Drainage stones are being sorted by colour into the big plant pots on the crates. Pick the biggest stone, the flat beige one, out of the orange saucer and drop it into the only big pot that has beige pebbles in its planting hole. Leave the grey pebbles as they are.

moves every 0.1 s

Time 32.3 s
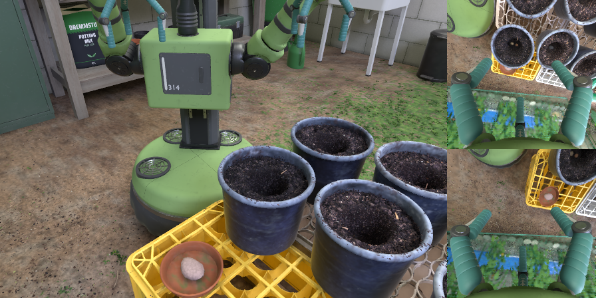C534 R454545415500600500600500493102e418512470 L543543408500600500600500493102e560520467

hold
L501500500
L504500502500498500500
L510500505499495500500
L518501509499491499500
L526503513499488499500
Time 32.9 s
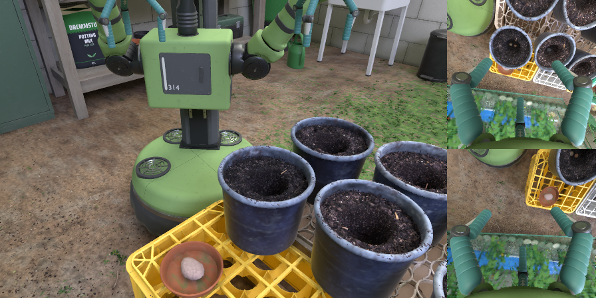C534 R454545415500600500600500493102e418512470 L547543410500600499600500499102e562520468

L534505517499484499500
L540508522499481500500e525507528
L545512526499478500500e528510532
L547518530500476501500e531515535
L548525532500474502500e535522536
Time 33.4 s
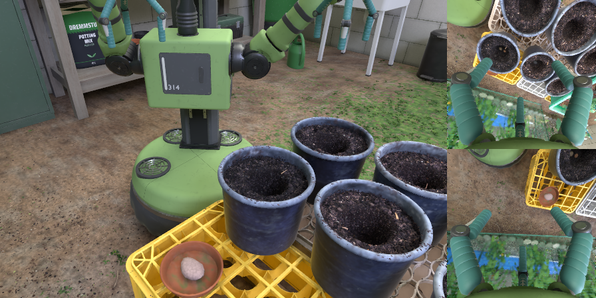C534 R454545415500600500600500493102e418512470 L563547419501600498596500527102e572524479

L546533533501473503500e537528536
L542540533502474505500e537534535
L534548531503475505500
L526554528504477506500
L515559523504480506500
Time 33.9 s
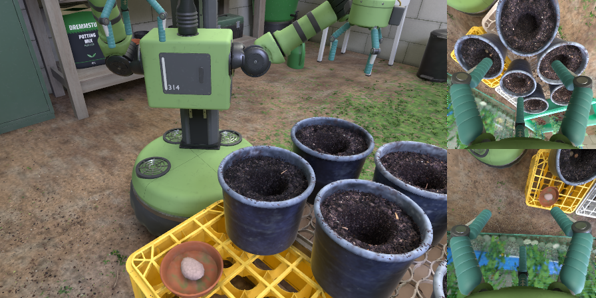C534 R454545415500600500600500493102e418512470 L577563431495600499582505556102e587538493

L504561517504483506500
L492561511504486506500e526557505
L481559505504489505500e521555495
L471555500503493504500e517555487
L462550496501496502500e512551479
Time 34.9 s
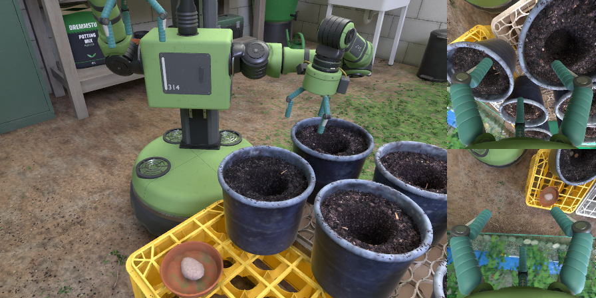C534 R454545415500600500600500493102e418512470 L554602433489599499570508571102e599577483

L455513496493505497500e493515466
Re501502500 L459509498493505497500e492509468
L464506499493505497500e492506471
L470505500494504497500e493503475
L477503500495504497500e493501479
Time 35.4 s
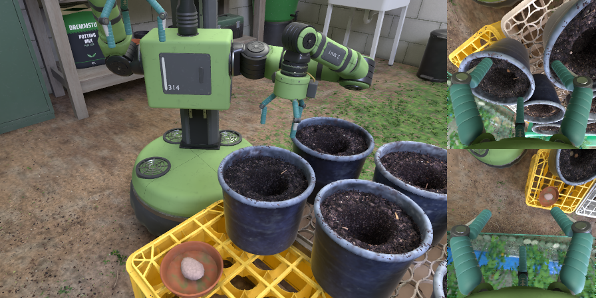C534 R454545415500600500600500493102e418512470 L539606432494599490575511565102e596582470

L483502501496503498500
L488501501497502499500
hold
hold
hold
hold
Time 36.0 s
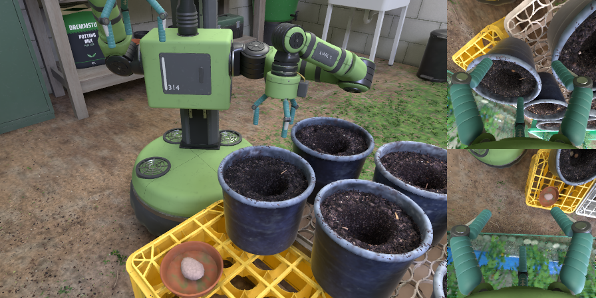C534 R454545415500600500600500493102e418512470 L535606432495599487577512563102e594582466

L494498493501500500472e495498488
L487495484e488498474
Re500500500 L475492470502500499500e477492457
L466490458e469486449
L459489450502500499500e463477447
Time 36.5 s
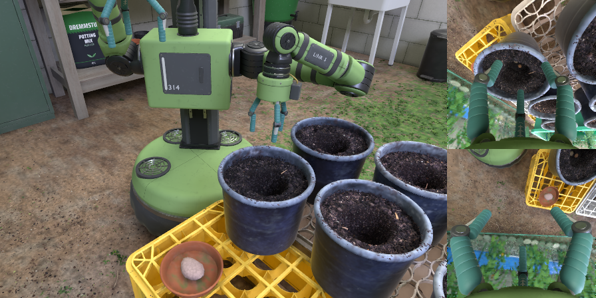C534 R454545415500600500600500493102e418512470 L527604423495599489577510563074e588580455

L455490446502500499500e458470450
L453493444502500499500e457468456
L453495443502500499500e454466461
L453498443501500499500e450473463
L454501442501500499500e446483464
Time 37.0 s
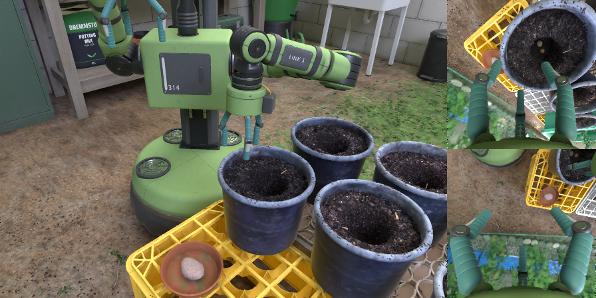C534 R454545415500600500600500493102e418512470 L509601400497600493577506564074e571568437

L454506443501500499500e443492466
L454510443502500499500e438497468
L454517445e437502472
L455523446501500499500e434505476
L459534451501500499500
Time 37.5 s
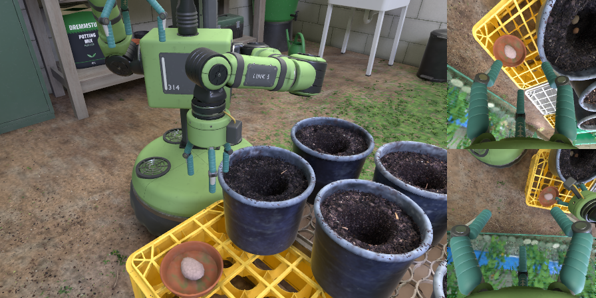C534 R454545415500600500600500493102e418512470 L491606378499600497577503564074e546566424

L463544455501500500500
L471555464502500500500
L478563473
L487569483501500500500
L493570491501500500500
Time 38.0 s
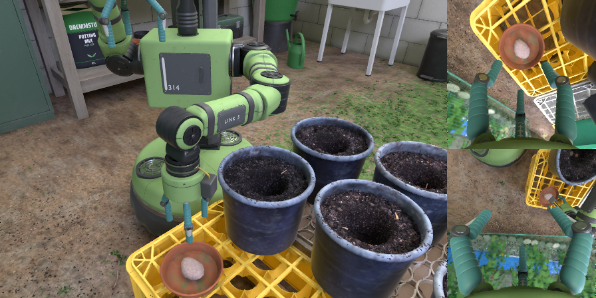C534 R454545415500600500600500493102e418512470 L481629366500600500577500564074e526576420

L497561496
L498547499500500500500
L499528499
hold
hold
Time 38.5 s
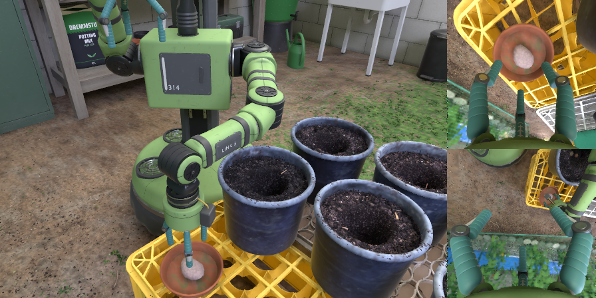C534 R454545415500600500600500493102e418512470 L480644365500600500577500564074e524585420

hold
hold
L501507500
L502515500
L502530500
L502540500
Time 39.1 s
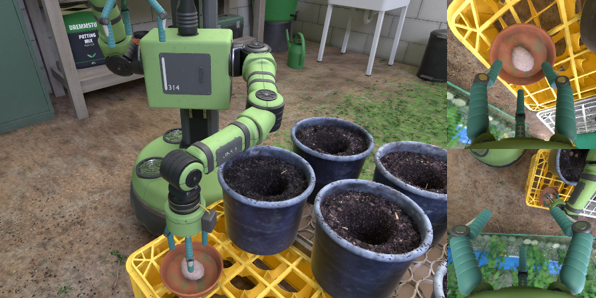C534 R454545415500600500600500493102e418512470 L481649365500600500577500564074e524587420

L501541500
L500535500
L500526500
L500519500
L500512500
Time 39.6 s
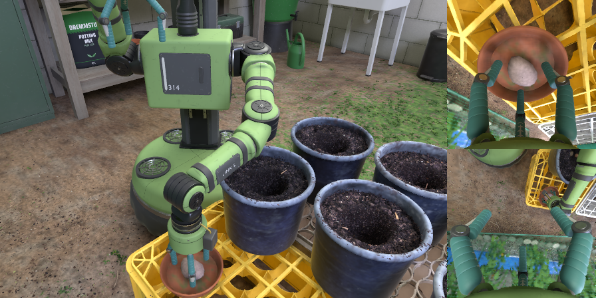C534 R454545415500600500600500493102e418512470 L481662365500600500577500564074e522594421

hold
hold
L500500500500500500460
L500500500500500500460
L500500500500500500460
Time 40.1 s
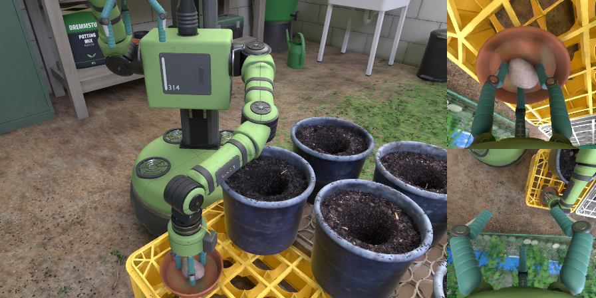C534 R454545415500600500600500493102e418512470 L481662365500600500577500564053e522595421

L500500500500500500460
L500500500500500500490
L500500500500500500490
L500500500500500500490
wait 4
L500493500
L500483500
L501465500
L502450501e512472496
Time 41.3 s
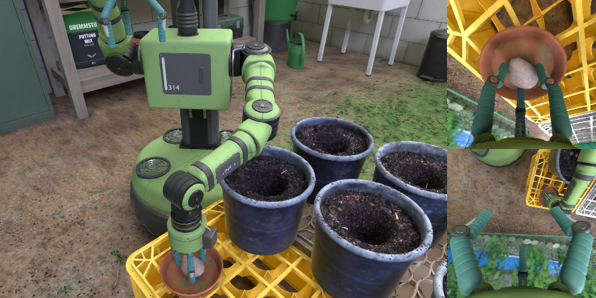C534 R454545415500600500600500493102e418512470 L481660365500600500577500564052e523593421

L504438503
L506431505
L509429508
L512429511
L518431515
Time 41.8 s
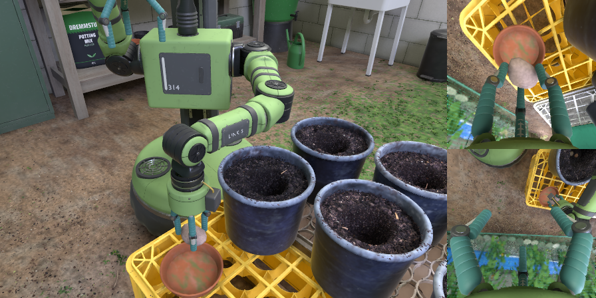C534 R454545415500600500600500493102e418512470 L483632367500600499577500564052e530580420

L523434519e530467506
L531440525
L538449531
L545461537e556478519
L550474542e561483524
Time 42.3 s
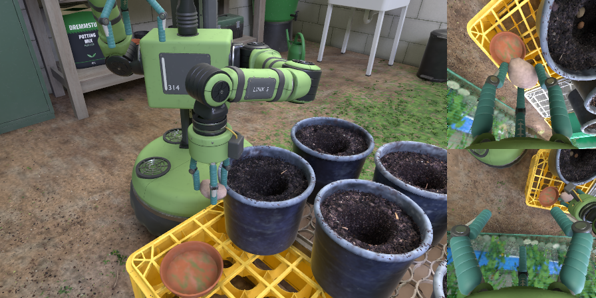C534 R454545415500600500600500493102e418512470 L495609377500600499577501564052e545569424

L554487545e564490529
L556497547
L556504547
L554507545
L545508538
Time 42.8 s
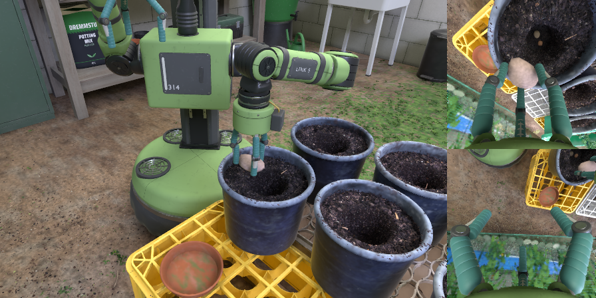C534 R454545415500600500600500493102e418512470 L515606393500600499577501564052e571568437

L534506529
L520504517
hold
L503501503
hold
